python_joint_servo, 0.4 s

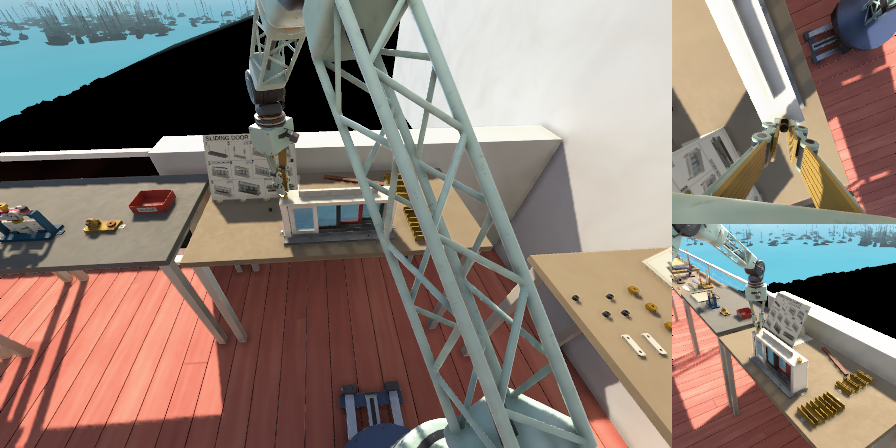R joints -23 44 83 0 53 143, 843 349 233, 0 0 -100, -87 50 0, 14. Torso joints 149. Base. Camera 61 204 783, 72 -5 -69, -7 -100 0
arm.servo_j([-0.405, 0.763, 1.448, 0.003, 0.929, 2.499])
arm.gripper.move(0.014)
torso.move(0.149)
base.move(0.000, 0.000, 0.000)

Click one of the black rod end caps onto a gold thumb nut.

arm.servo_j([-0.407, 0.778, 1.451, 0.000, 0.914, 2.501])
arm.gripper.move(0.000)
